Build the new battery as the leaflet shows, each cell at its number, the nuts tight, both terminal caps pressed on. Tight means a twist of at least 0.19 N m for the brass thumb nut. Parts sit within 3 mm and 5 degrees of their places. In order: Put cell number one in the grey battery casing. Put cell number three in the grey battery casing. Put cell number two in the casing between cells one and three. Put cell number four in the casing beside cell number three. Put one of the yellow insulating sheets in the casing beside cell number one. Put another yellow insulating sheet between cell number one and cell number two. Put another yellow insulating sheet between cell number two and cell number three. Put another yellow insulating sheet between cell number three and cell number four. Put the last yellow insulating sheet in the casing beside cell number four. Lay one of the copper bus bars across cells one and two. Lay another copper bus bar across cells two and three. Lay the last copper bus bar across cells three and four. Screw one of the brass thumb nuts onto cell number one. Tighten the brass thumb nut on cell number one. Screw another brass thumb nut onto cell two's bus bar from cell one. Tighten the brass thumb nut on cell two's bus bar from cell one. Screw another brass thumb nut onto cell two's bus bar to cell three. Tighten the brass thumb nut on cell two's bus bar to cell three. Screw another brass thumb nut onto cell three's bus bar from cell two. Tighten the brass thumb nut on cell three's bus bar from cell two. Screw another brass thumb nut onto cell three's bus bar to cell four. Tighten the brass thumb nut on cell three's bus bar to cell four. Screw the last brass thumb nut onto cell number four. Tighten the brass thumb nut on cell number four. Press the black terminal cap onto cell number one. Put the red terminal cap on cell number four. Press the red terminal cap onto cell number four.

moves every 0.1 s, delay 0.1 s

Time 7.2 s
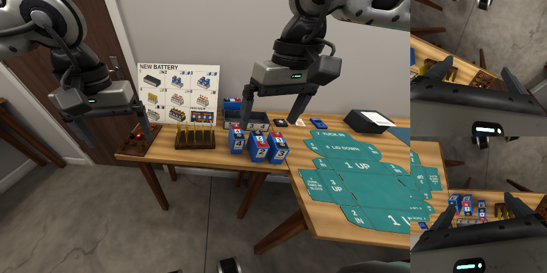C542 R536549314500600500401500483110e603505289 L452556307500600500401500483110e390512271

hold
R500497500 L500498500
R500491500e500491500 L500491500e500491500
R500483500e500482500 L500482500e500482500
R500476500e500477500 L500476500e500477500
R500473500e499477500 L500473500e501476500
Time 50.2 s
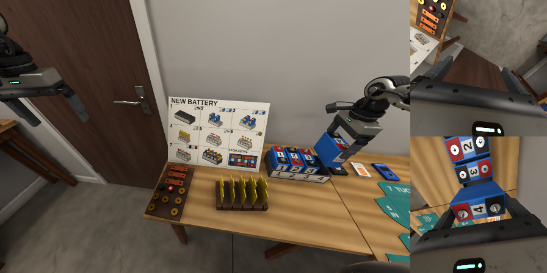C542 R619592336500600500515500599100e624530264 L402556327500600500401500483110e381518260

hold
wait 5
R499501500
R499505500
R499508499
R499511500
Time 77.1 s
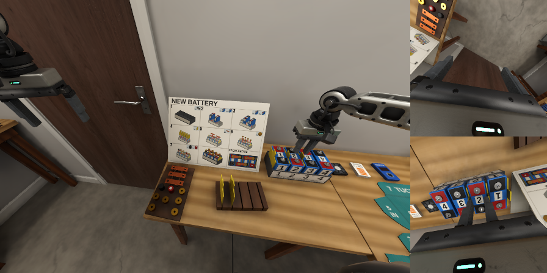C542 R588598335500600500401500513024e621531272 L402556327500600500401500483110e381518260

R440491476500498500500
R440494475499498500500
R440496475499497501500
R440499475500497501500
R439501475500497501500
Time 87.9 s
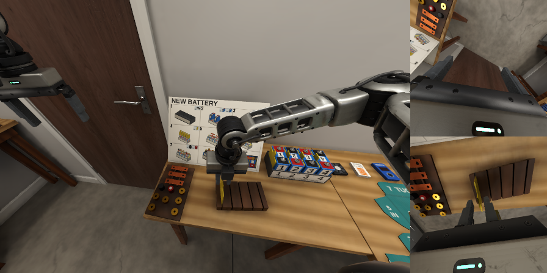C542 R515607309500600500600500497024e584531309 L402556327500600500401500483110e381518260

hold
hold
R500500500500500500476
hold
hold
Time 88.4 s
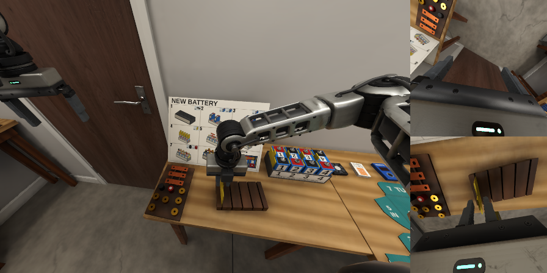C542 R515608309500600500600500498007e584532309 L402556327500600500401500483110e381518260

hold
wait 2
R500491500e501492500 Le500500500
R500481500e502487499
R503471501e505482497
R508465502e513482493
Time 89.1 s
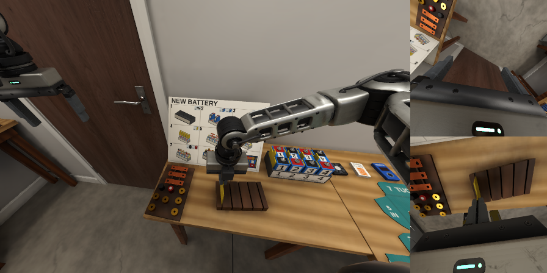C542 R515605309500600500600500497002e584530309 L402556327500600500401500483110e381518260

R524465506500501500500e529483484
R542469510
R554474513500502500500
R559479514
R561483515500502499500
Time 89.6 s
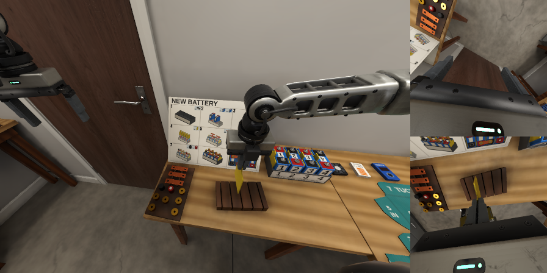C542 R531588313499600500600501496002e601522298 L402556327500600500401500483110e381518260

R562485515500502499500
R562487516500502499500
R563489516500502500500
R563491516500502500500
R563491516500502499500
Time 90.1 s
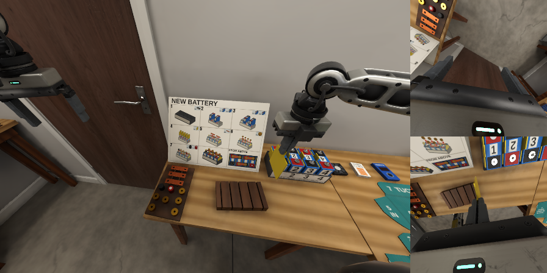C542 R564580321499600500600501492002e620526274 L402556327500600500401500483110e381518260

R563493516500502499500
R563495516500502499500
R564497516500502499500
R563499516500502499500
R562503516501502499500
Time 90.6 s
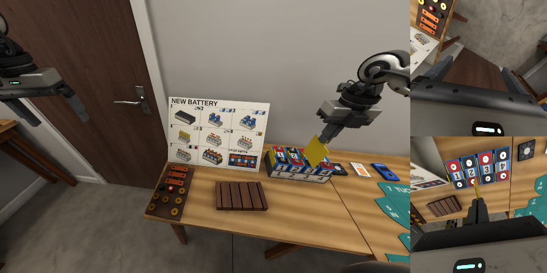C542 R598576329499600500599501488002e625530262 L402556327500600500401500483110e381518260

R559507515501502499500
R546513512
R529517508500501499500
R513515505
R503509502
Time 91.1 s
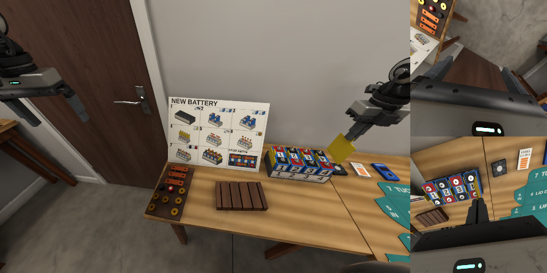C542 R625581335499600500599501485002e625530263 L402556327500600500401500483110e381518260

R500504501
hold
hold
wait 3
R499499500
hold
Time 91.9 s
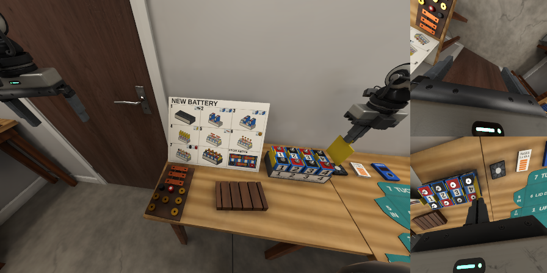C542 R626584335500600500599500485002e625530263 L402556327500600500401500483110e381518260

hold
hold
R500504501
R500508501
R500512501
R500515500
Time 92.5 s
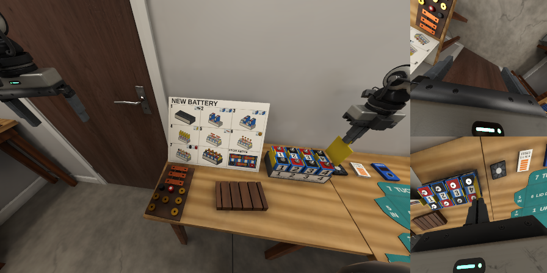C542 R625585335500600500599500485002e625531263 L402556327500600500401500483110e381518260

R500521500
R500527500
R500531500
R500532500
R500529500
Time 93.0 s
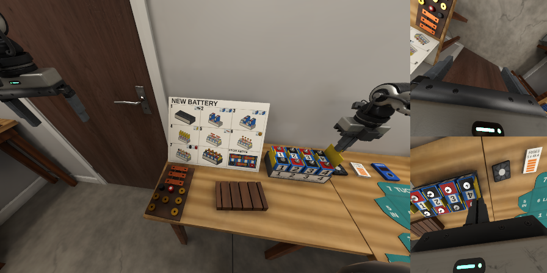C542 R625598336500600500599500485002e624532264 L402556327500600500401500483110e381518260

R500524500
R500516499
R500508499
R500502500
hold
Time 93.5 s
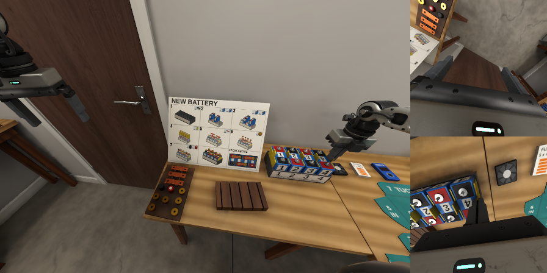C542 R625609335500600500599500485002e624533266 L402556327500600500401500483110e381518260

hold
R500500500500499500514
hold
R500500500500500500500
hold
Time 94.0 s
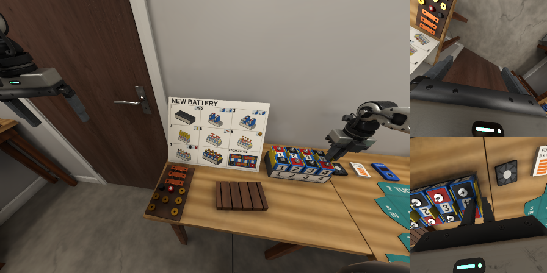C542 R625609336500600500599500486016e624533266 L402556327500600500401500483110e381518260

hold
hold
R500491500
R499483500
R494477500
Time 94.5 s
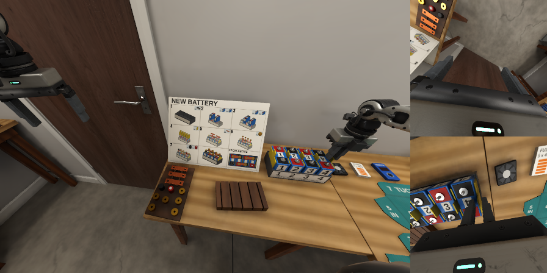C542 R625606336500600500599500486016e624533266 L402556327500600500401500483110e381518260

R486475500500500500540
R468479499500500500540
R450486498500501500540
R440493498499501500539
R436497498
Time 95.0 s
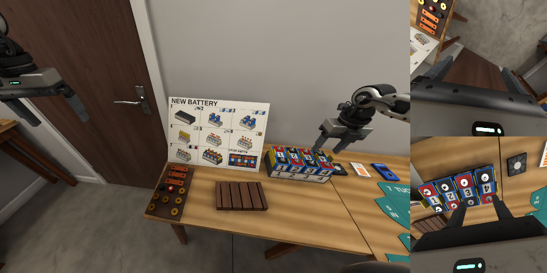C542 R609596335500600500599500485074e624532264 L402556327500600500401500483110e381518260

R435500498e492496520 Le500500500
R436502498
R436503498500501500500
R436505497
R436505498
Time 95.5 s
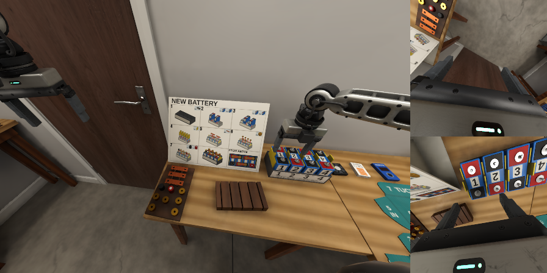C542 R574597334501600500599499484090e619531276 L402556327500600500401500483110e381518260

R436506498500501501500e474500536
R436506498e469500537
R437507498e464500537
R437508498
R436508498
